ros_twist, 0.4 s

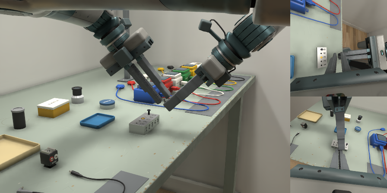R 561 181 795, 50 50 -71, 70 -71 0, 4. L 584 195 813, -27 -56 -79, -57 -57 59, 17. Camera -101 579 1041, 86 -42 -28, -44 -90 0

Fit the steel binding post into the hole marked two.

right_twist: {linear: {x: 0.000, y: 0.000, z: 0.000}, angular: {x: 0.00, y: 0.00, z: 0.00}}
right_gripper: {position: 0.000}
left_twist: {linear: {x: 0.000, y: 0.000, z: -0.001}, angular: {x: 0.00, y: 0.00, z: 0.00}}
left_gripper: {position: 0.000}
